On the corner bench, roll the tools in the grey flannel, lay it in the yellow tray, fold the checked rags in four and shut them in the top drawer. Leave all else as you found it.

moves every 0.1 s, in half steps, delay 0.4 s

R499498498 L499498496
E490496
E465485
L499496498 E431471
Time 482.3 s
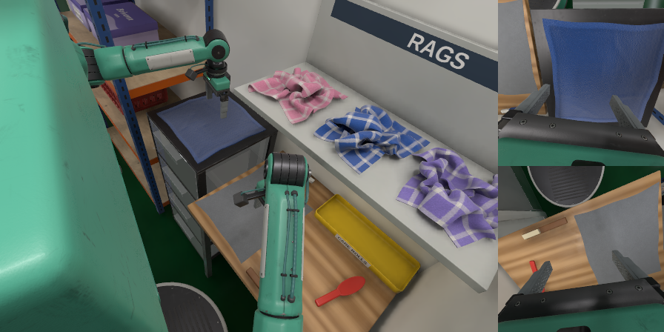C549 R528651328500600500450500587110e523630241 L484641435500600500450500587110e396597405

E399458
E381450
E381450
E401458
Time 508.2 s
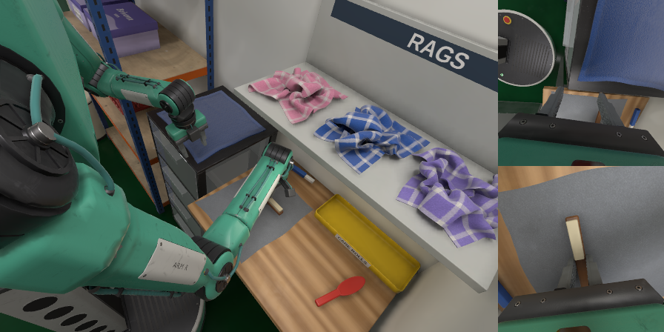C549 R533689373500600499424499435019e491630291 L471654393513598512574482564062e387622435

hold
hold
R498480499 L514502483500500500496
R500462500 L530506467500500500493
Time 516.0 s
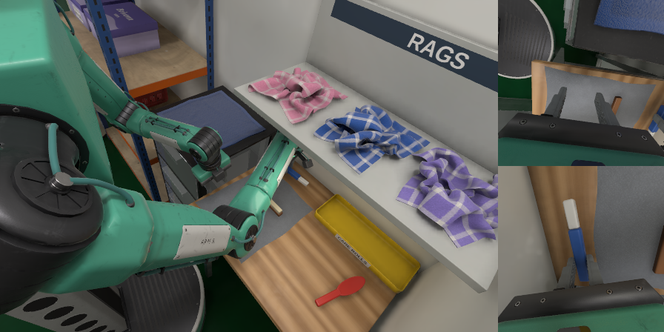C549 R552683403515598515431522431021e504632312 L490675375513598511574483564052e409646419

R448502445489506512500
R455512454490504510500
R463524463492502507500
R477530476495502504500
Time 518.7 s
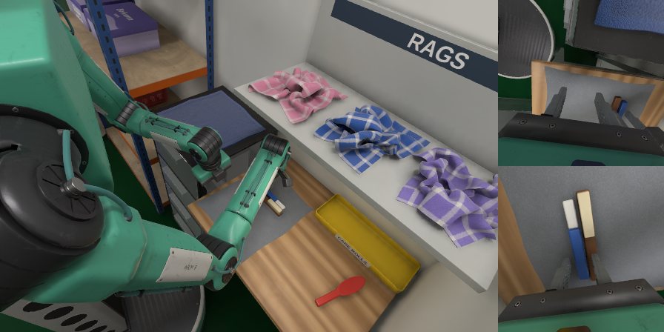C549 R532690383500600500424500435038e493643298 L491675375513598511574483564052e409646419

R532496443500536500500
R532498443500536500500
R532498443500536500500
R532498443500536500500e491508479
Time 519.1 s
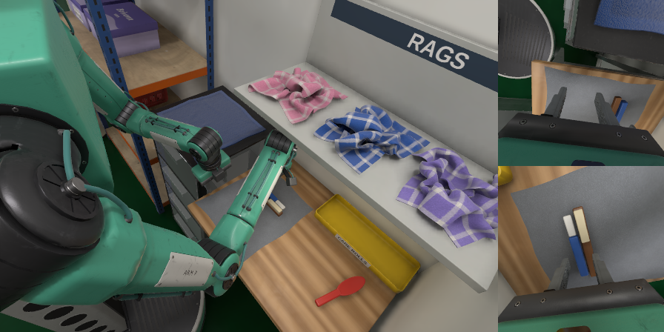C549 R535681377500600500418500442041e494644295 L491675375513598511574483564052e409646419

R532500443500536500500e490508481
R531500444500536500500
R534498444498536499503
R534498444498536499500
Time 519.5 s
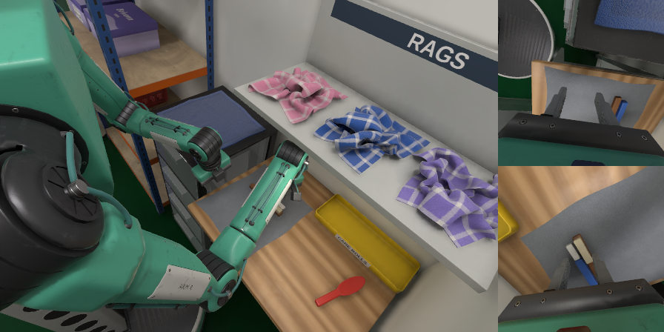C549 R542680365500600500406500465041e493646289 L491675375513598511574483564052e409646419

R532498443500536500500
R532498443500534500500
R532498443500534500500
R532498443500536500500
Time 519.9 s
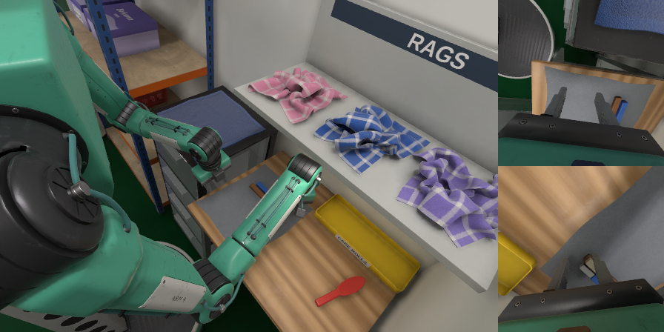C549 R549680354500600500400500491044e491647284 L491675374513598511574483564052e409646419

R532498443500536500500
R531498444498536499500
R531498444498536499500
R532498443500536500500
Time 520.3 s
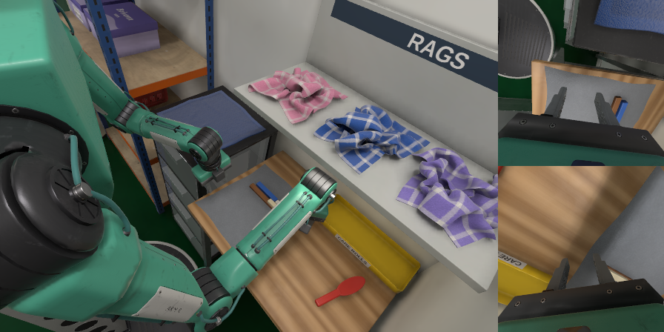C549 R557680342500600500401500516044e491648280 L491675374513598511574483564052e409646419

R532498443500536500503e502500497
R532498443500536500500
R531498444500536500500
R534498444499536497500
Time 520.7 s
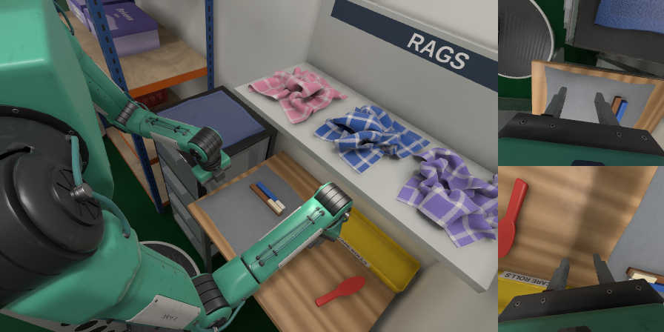C549 R564680330500600500409500542044e491648277 L491675374513598511574483564052e409646419

R533498445499536497500
R531498444500536500500
R531496444500536500500
R531498444500534500500
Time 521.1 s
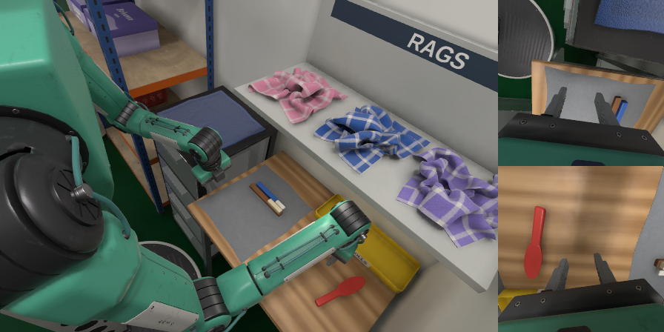C549 R570680320499600501421499561047e492648276 L491675374513598511574483564052e409646419

R528498451500530500500
R522498462498524499500
R513496477498516499500
hold
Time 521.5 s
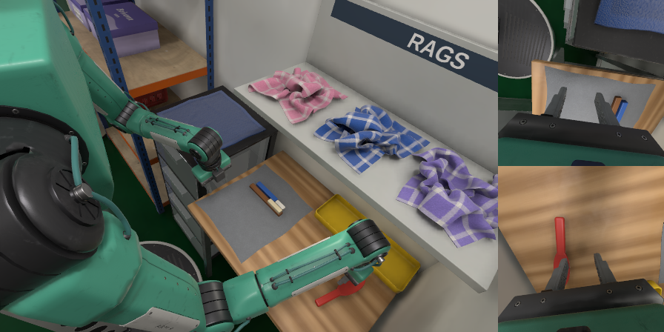C549 R578680307500600500442500582047e494647274 L491675374513598511574483564052e409646419

hold
R498498499
R498498499
R496502500500500500497
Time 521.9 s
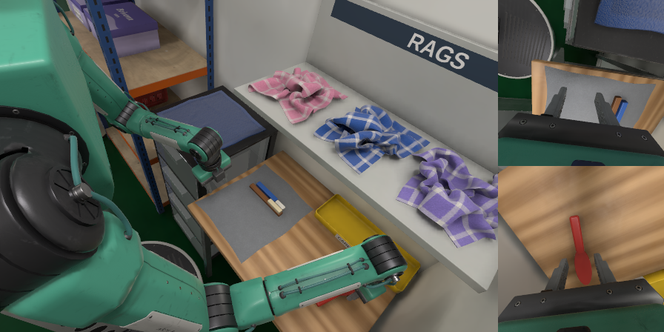C549 R583680298500600500458500591047e496646273 L491675374513598511574483564052e409646419

R489510499500498500497
R484520496
R481526494501498498497
R482532495501500498496
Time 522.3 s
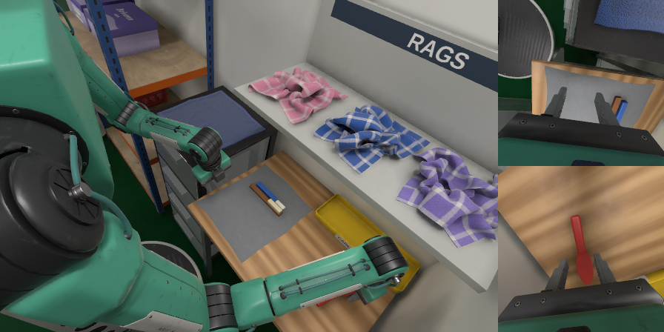C549 R583680298500600500458500591047e496646273 L491675374513598511574483564052e409646419

R486536497500500500500
R492532498
R496524500
R497514501
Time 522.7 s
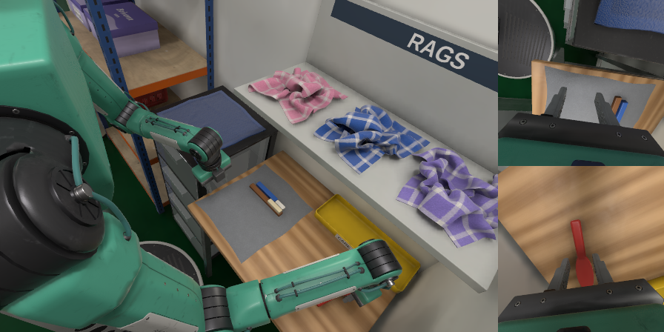C549 R582683298500600500457500590041e493647272 L491675374513598511574483564052e409646419

hold
R498498499
R498498499500500500492
hold
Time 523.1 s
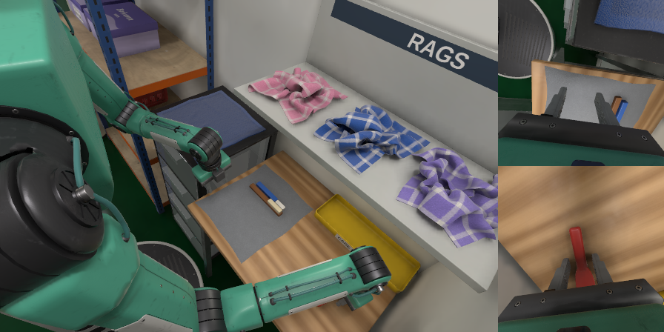C549 R579691297500600500457500590040e491648271 L491675374513598511574483564052e409646419

hold
R497496501501500498492
hold
R497498501500500500492
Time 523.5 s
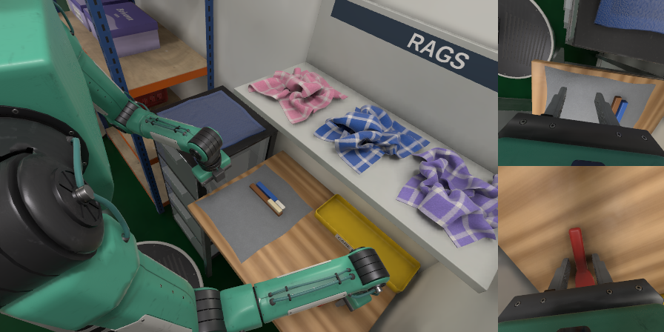C549 R579692297500600500457500590032e491648271 L491675374513598511574483564052e409646419

R498498499
R498498499500500500492
hold
R498498499500500500492
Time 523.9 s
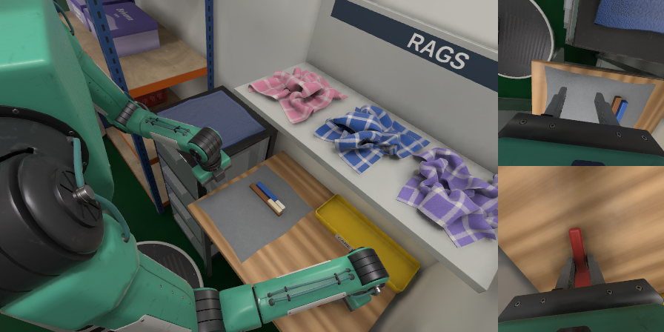C549 R579692297500600501457500590020e490649271 L491675374513598511574483564052e409646419

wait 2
R498476503
R495454509
R492444518500494500500
R485452526500484500500
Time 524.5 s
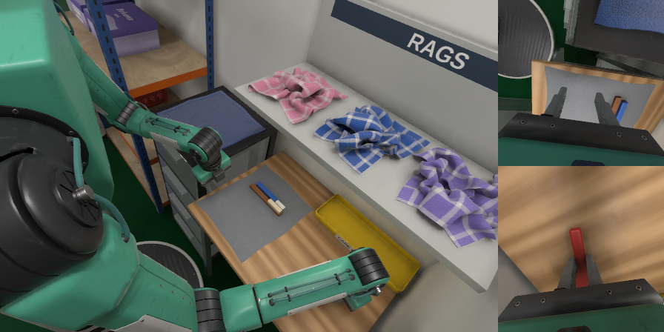C549 R579692297500600501457500590019e491649271 L491675374513598511574483564052e409646419

R479468537500474500500
R475488544500468500500
R472498549500466500500
R472498549500466500500e494500510
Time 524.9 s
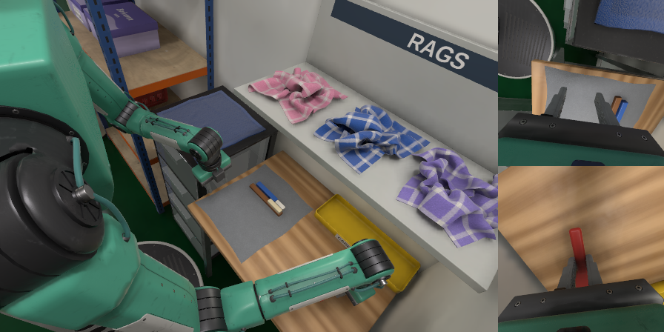C549 R578684299500600500454500589019e491648272 L491675374513598511574483564052e409646419

R472498549500464500500e496500511
R472498549500464500500
R473498547500464500500
R473498547500466500500
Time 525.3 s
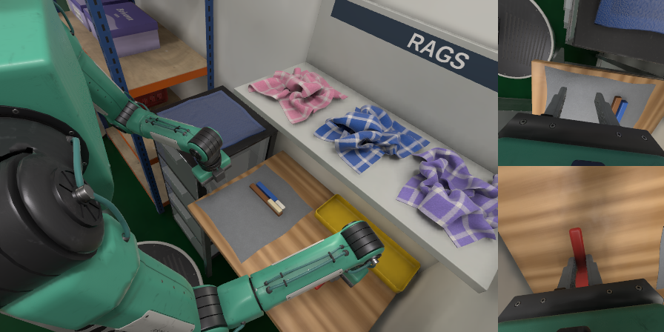C549 R574681308500600500436500576019e491648272 L491675374513598511574483564052e409646419

R473498547500466500500
R472498549500464500500
R475498548500464500500
R475498548500466500500
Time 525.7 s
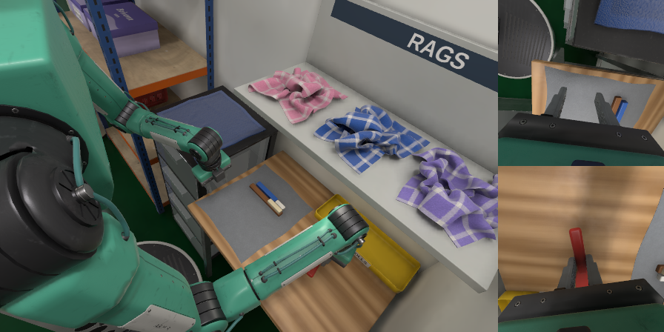C549 R568681318500600500418500557019e490649274 L491675374513598511574483564052e409646419

R473498547502466501500
R472498549502464501500
R473498547500464500500
R473498547501464498500
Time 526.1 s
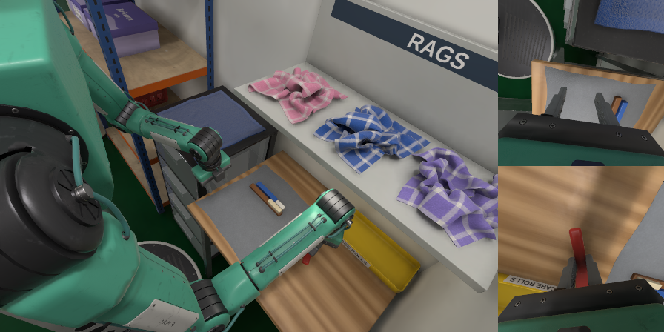C549 R564681327500600500407500537019e491648275 L491675374513598511574483564052e409646419

R473498547501466498500
R473498547500466500500
R473498547500464500500
R475496548500464500500
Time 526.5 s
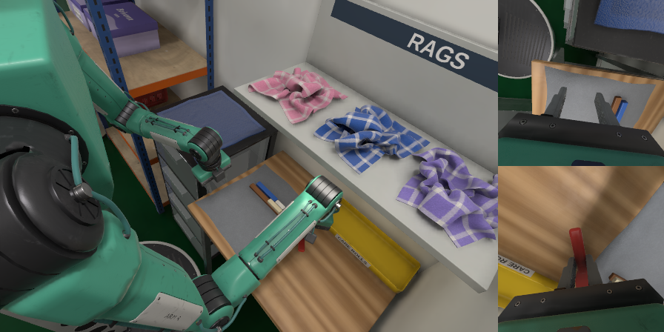C549 R558681339500600500400500509019e492648276 L491675374513598511574483564052e409646419

R473496547500464500500
R473498547502466501500e506494526
R473498547502466501500
R472498549500464500500
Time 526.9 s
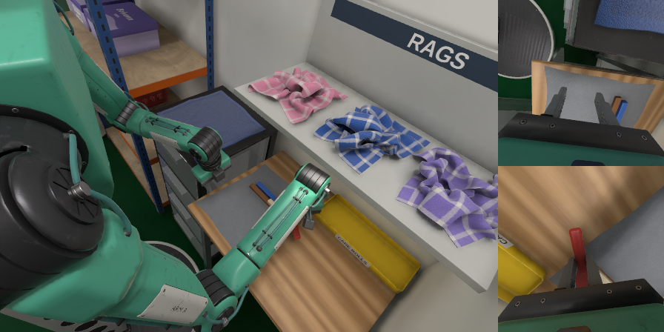C549 R553681349501600500401500483019e494647279 L491675374513598511574483564052e409646419

R473498547500464500500
R473500547500466500500
R473504547500468500500
R474514545500472500500
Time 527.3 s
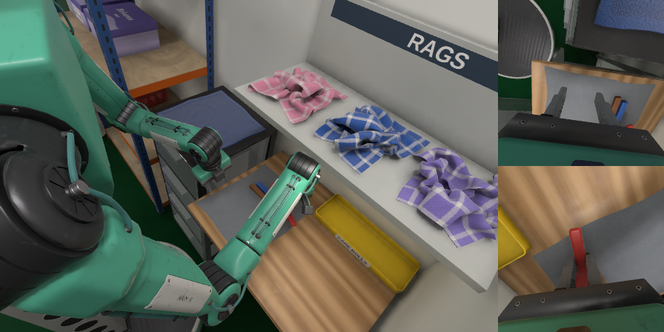C549 R548681359500600500409500459019e495646283 L491675374513598511574483564052e409646419

R481522533503484499500
R488528521
R492520509
R496506502500500500500
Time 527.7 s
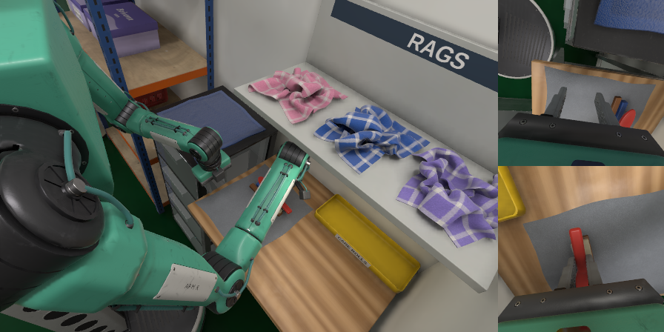C549 R542682369500600499421500438019e497644288 L491675374513598511574483564052e409646419

hold
hold
R498498499500500500510
R498498499500500500509
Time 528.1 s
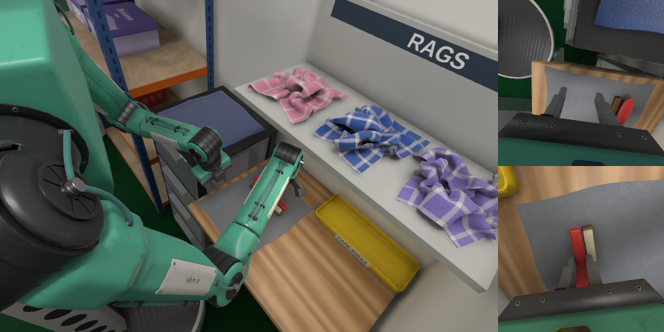C549 R540687373500600500424501435019e497643291 L491675374513598511574483564052e409646419

hold
hold
hold
hold
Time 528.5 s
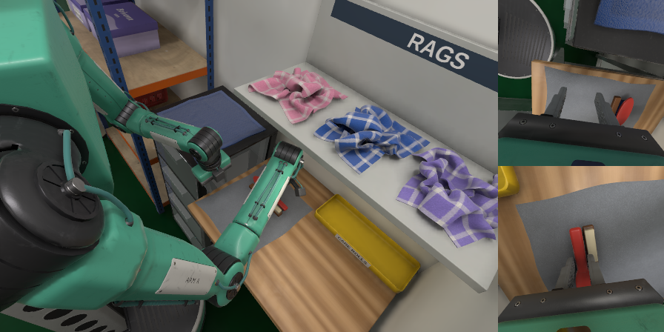C549 R540687373500600500424500435029e497643291 L491675375513598511574483564052e409646419

R499488497 L515500511499500502496
R499476497 L533504523498500503492
R505468498500500500503 L552506534495500504500
R513470501 L560508541494500506497
R525478505 L567508545494500506500
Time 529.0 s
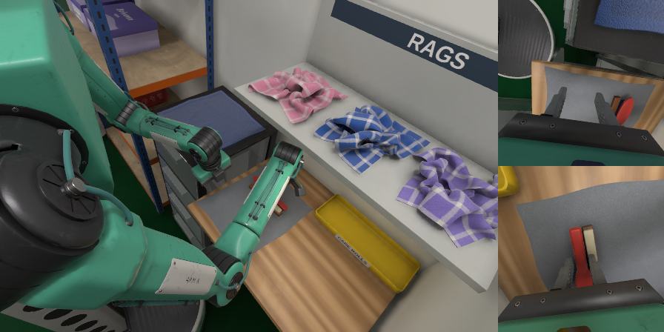C549 R540687373500600500424500435028e497643291 L491675375513598511574483564052e409646419

R536490506 L567508545494500506496
R542498507 L567506545494500506500
R543500508 L567508545494500506500
R543500508 L566512542495500504500
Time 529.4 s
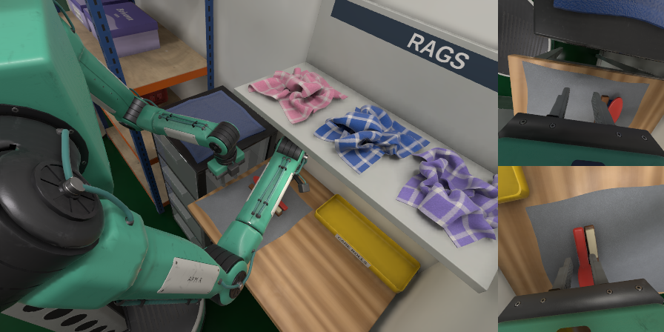C549 R542681373500600500424500435031e498642292 L502677382509599508575488565041e416644420

R545500509 L567516540496500502497
R543502508 L566520537498500503500
R542506507 L567522536498500503500
R537516507 L567522536498500503500
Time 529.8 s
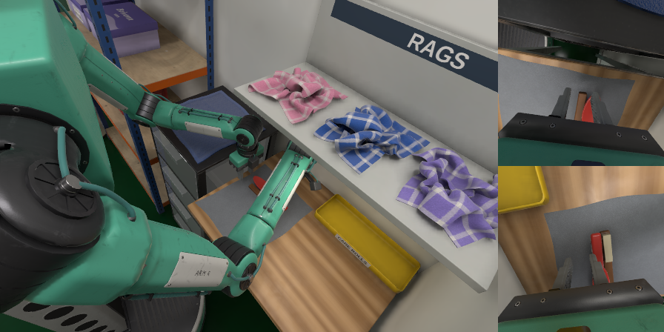C549 R551681375500600500424500435031e503639295 L516679392504600504576495565037e426640421

R529524510 L565520535497500501500
R518522508 L553516528498500499500
R510516506 L537510521500500500500
R505506503 L517504510500500500500
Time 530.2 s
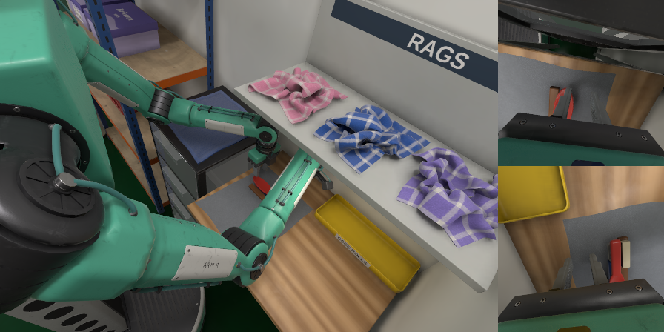C549 R560682377500600500424500435031e509634299 L529683399501600502576498565034e438635420

hold
hold
R497498498
L498500499500500500497
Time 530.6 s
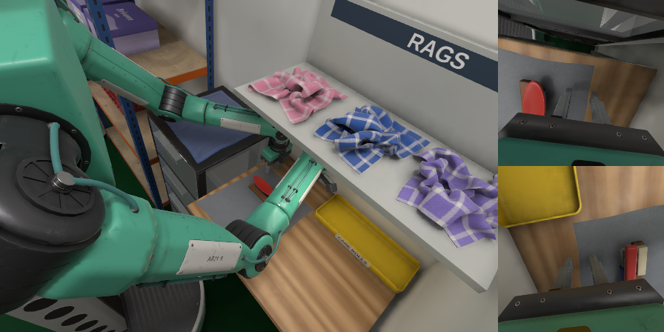C549 R565687379500600500424500435031e511632302 L541687406499600500576500565034e448629418

R497504498 L500502500
R497508498 L503506499
R495512497 L504512500
R494514494 L504516500
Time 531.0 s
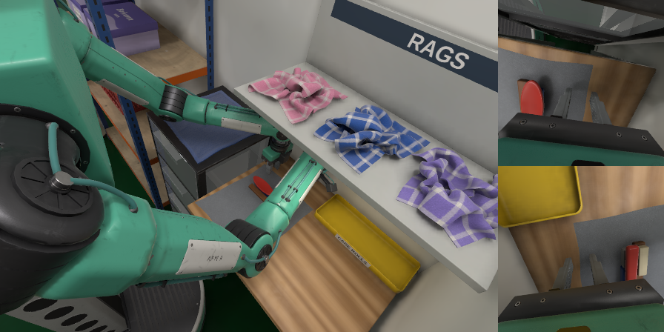C549 R565687379500600500424500435031e511631302 L541687406500600500576500565033e449629418

R494518494 L504516500
R498518496 L503516499
R498512499 L500514500
R497508501 L498510499
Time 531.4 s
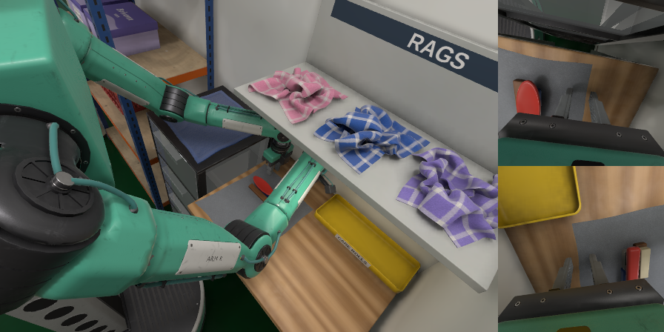C549 R564689378500600500424500435031e510632302 L542690406500600500576501565031e449628417

L498512499
hold
hold
R499504497500500500494 L497508498501500498494
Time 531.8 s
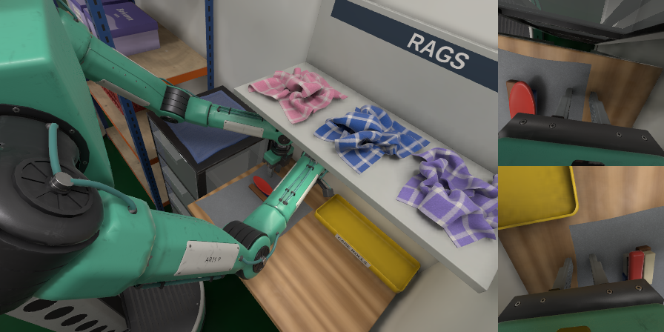C549 R564693378500600500424500435031e510632302 L543692406500600500576501565031e451628416

R496504495 L495506497
R494504494500500500494 L493506496501500498494
R492504493 L491506495502500501500
R494504494500500500494 L491506495502500501494
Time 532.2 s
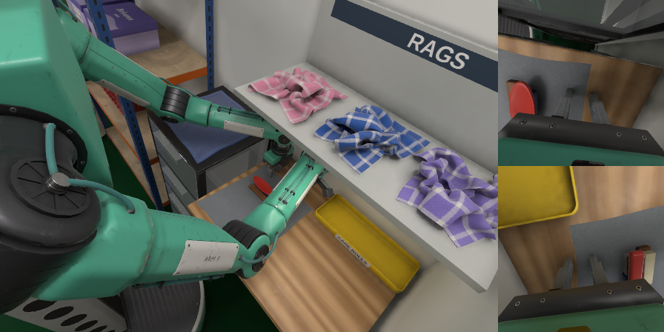C549 R564693378500600500424500435028e510632302 L543692406499600499576501565030e451628416

R494504494 L491506495
L492506498
R496504495500500500497
L494506499500500500497
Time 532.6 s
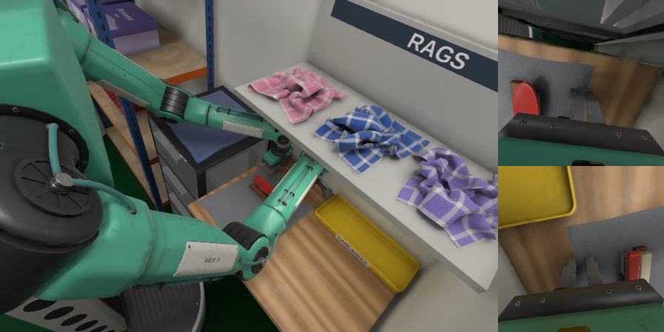C549 R563693377500600500424500435014e509633301 L542692405500600500576500565015e450629416

R498504496500500500496 L494506499500500500495
L496506500499500502496
R500504496500500500497 L495506502501500503497
hold
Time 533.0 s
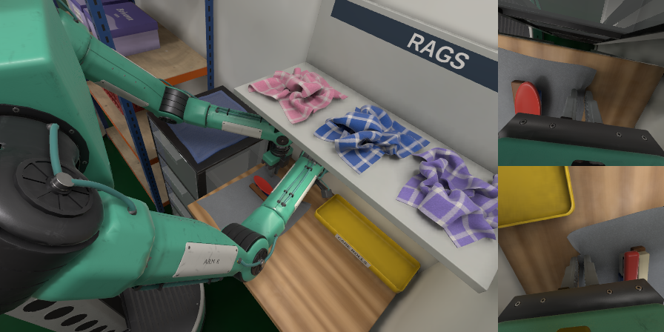C549 R563693377500600500425500434011e509633301 L542692405500600500576500565012e450629416

L495506502500498500497
hold
hold
hold
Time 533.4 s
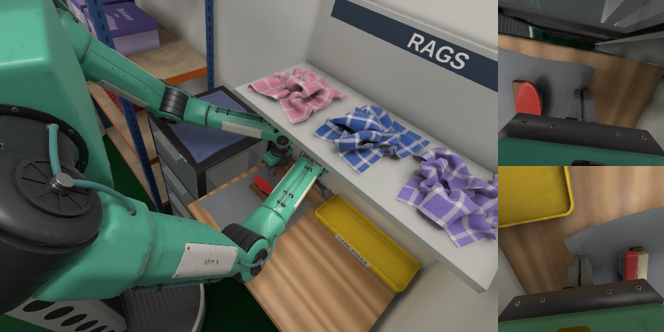C549 R562693377500600500425500434002e509633301 L542692404500600500576500565004e450629416

R497494494 L491496500
R495482493 L488486498501500503504
R492470491 L487472495
R489462487 L484464491
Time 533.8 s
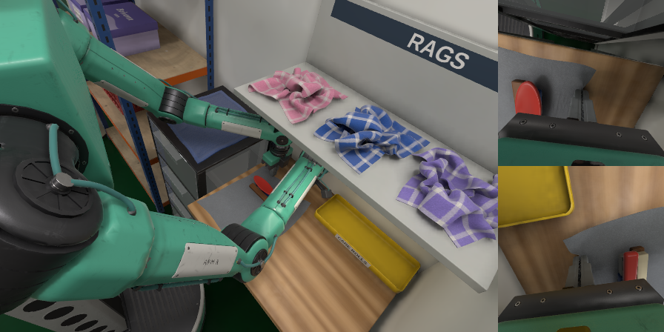C549 R562693377500600501425500434002e509634301 L542692404501600499576500565001e449629416

R483462481e493510489 L478464485
R480466479 L476468482
R474472476 L472472480
R475474475 L472474480
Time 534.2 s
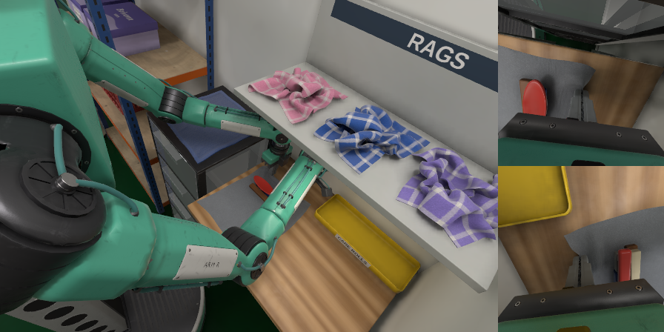C549 R561689376500600501425500434002e509634299 L541688403500600500576500565002e448630417

R479480477 L476480482
R487484483 L484484488
L490492494
hold
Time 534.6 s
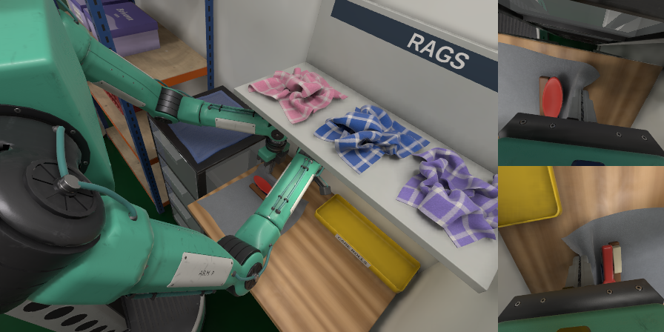C549 R557683373500600501425501434002e506637295 L536682400500600500576500565002e445631418

hold
hold
R493496489504500493500 L491498495506500494500
R486496480510500487500 L482496487511500488500
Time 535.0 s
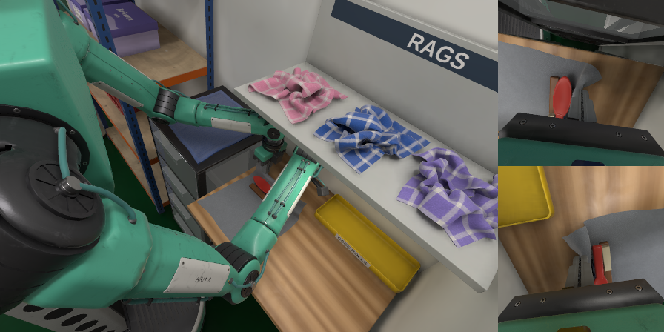C549 R554680370500600501425500434002e505639292 L533680397500600500576500565002e443633419

R478496474515502481500 L471496482517500482500
R474496469517502478500 L468496480519500479500
R472498468518500476500 L467500477522500478500
R476502470518500476500 L469502478522500478500
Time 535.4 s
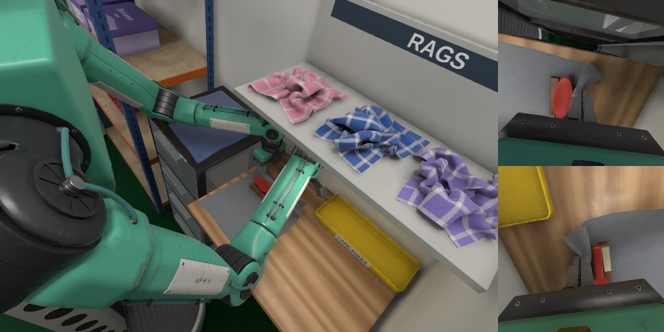C549 R554680369502600503425503434002e504640291 L533680397502600502576497565002e442633419

R479506472519500474500 L471506482522500478500
R480508475519500474500 L472510484522500478500
R480510475519500474500 L475510483522500478500
R482510476518502476500 L477512484522500478500
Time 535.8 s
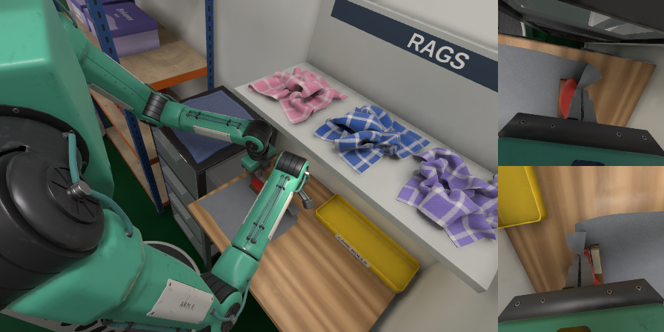C549 R548680364517597516427523436002e496646278 L527679392518597515574477564002e433637420

R482512479521502475500 L477514487523500476500
R486516480519500474500 L479516488521500475500
R486518480519500474500 L481518489520498477500
R487516483518502476500 L483518490522498478500
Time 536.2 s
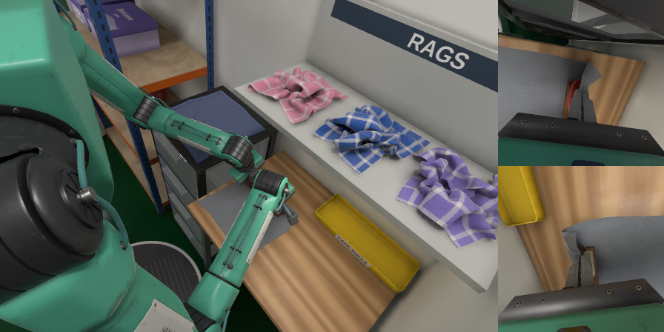C549 R543682360533590529432544441002e487650263 L522681388533590528568456559002e425641420

R490514485516502479500e451502468 L483516493519500483500
R492512486510500487500e463502479 L487510495512500486500
R496506491504500493500e481500489 L493506501
Re495500497
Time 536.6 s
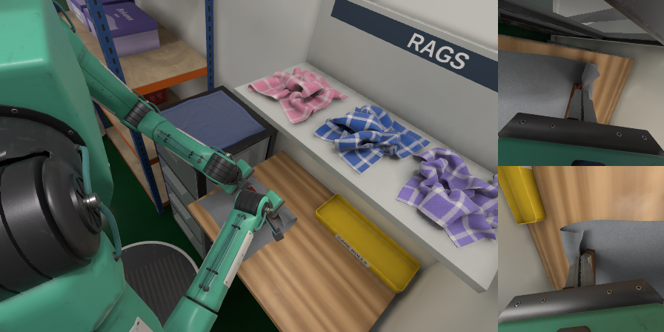C549 R540685357547578542441563449002e476651251 L518684385547578540559438551002e418644418

hold
hold
hold
hold
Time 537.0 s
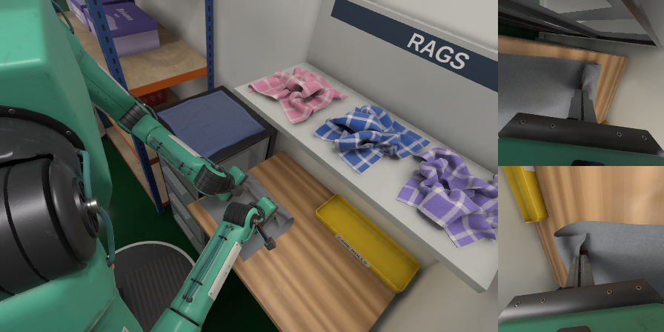C549 R538686356553571547447571454002e469651246 L517686383554571545554430547002e415645417

hold
hold
R498498492 L491494500
R490494485 L485488494
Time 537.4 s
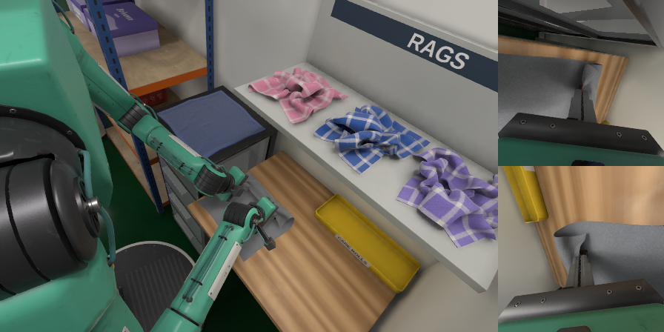C549 R538686356553571547447571454002e469651246 L517686383554571545554430547002e415645417

R482490479 L477490487
R476492473 L473496483
R475504472 L471506482
R478514474 L473514483
R484520479 L477518487
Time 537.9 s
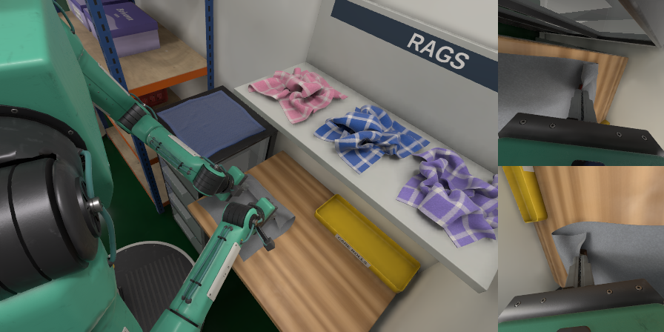C549 R537686355553571547446570454002e468651245 L516685382554571545554430547002e415645417

R490516485 L485516494
L491510500
R499502493
hold
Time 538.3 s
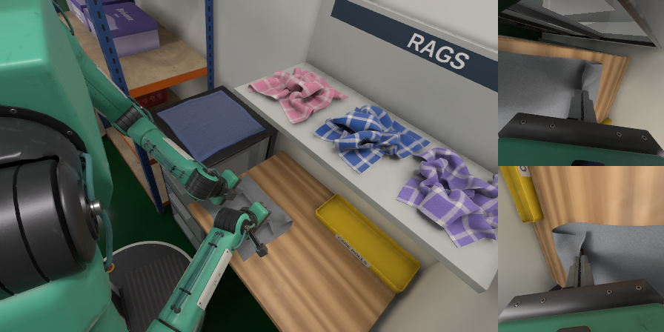C549 R532687350553571547446571454002e464650240 L511686378554571545554430547002e412647415

hold
hold
R502498497499502497516 L498500503502498501517
hold
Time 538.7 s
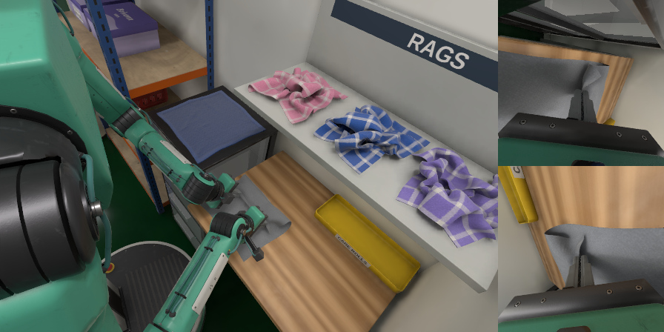C549 R530689349553571547446571454002e462650239 L509688377554571545554430547002e411647414

hold
hold
R498498499 L497498498
R491488492498500503500 L490488494499500502500
